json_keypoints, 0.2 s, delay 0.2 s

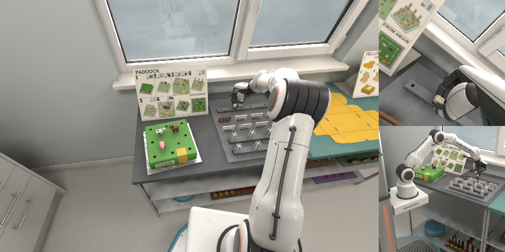R 819 -17 59, 1 0 -100, 96 29 1, 22, tips 21 43 177, 33 86 178, 9 86 179, -14 57 94, -30 55 85. Base. Camera 19 167 744, 64 9 -76, 14 -99 0
{"arm": {"points": [818.3, -17.1, 178.6, 799.2, -23.2, 58.5, 838.9, -11.0, 58.7], "thumb": [21.2, 43.1, 177.1], "index": [33.3, 86.2, 178.2], "middle": [9.4, 85.7, 178.6], "ring": [-14.0, 56.8, 94.1], "little": [-30.0, 55.4, 84.7]}, "base": [0.0, 0.0, 0.000]}

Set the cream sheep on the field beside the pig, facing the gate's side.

{"arm": {"points": [818.4, -17.0, 183.9, 807.6, -20.6, 63.8, 830.7, -13.5, 64.0], "thumb": [22.2, 55.1, 173.8], "index": [32.8, 78.9, 176.6], "middle": [8.9, 81.0, 175.9], "ring": [-14.0, 56.8, 90.1], "little": [-29.2, 56.0, 80.1]}, "base": [-0.1, -0.1, 0.000]}
